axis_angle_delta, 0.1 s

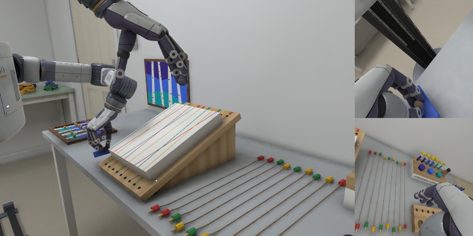R 490 -388 331, 0 0 -100, 100 0 0, 96, tips 15 -12 123, 21 106 124, 4 106 125, -13 107 122, -28 104 102. L 370 37 62, 9 1 -100, 99 9 9, 5, tips 14 -36 125, 24 -56 126, 7 -56 125, -10 -40 64, -22 -40 58. Base. Camera 423 -898 397, 21 94 -27, 97 -24 -5

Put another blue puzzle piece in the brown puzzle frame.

right position: 0.0 0.0 0.0
left position: -0.1 0.5 0.0; rotation: 0.02 0.02 1.00 1.2; gripper: 0.0; thumb: 0.1 -0.4 -0.1; index: -0.1 0.3 -0.1; middle: 0.0 0.0 -0.1; ring: 0.0 0.0 0.0; little: 0.0 0.0 0.0
base: 0.0 0.0 0.0
